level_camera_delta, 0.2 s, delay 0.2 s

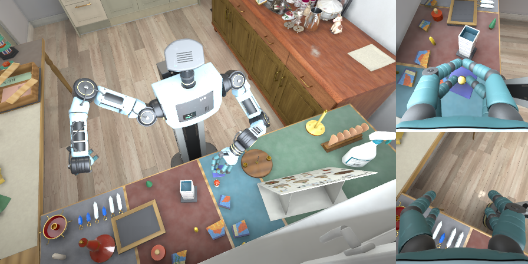R -615 972 484, -45 77 45, 70 -1 71, 92, tips 19 -54 131, 19 54 131, -19 54 131, -19 -54 131. L 18 1023 445, -62 71 -33, -47 0 88, 0, tips 19 7 130, 19 -7 130, -19 -15 131, -19 15 131. Base. Camera 1233, -6 84 54, 100 7 0

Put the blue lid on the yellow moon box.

R501499500500500500501t500500500i500500500m500500500r500500500 L501500500500500500500t500499500i500503499m500506498r500494498 B491479455
